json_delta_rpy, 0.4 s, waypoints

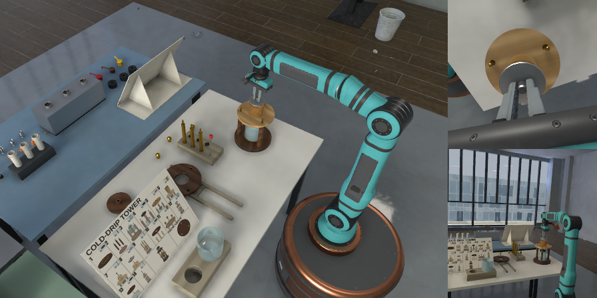R 614 -76 276, 0 0 -100, 99 -12 0, 15. Base. Camera 39 1044 1340, 37 -55 -75, -82 -58 2

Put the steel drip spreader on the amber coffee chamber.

{"arm": {"position": {"x": 0.3, "y": -0.9, "z": -12.9}, "rotation": {"roll": 0.0, "pitch": -0.1, "yaw": 0.0}, "grip": 0.06}}
